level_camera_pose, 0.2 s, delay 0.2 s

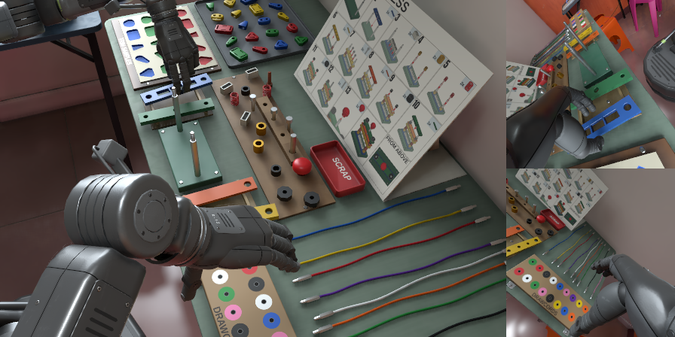R -29 538 323, 0 100 0, 86 0 51, 96, tips 15 -12 123, 21 106 124, 4 106 125, -13 107 122, -28 104 102. L -185 744 940, 0 100 0, -47 0 89, 45, tips 15 -17 124, 24 -76 125, 6 -77 125, -10 -40 66, -21 -39 60. Camera 784, -1 74 67, 100 1 0
R493634331500600500586500551096t500500500i500500500m500500500r500500500l500500500 L454686485500600500453500589045t500500500i500500500m500500500r500500500l500500500

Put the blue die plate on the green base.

R493635331 L453689485500600500454500589045
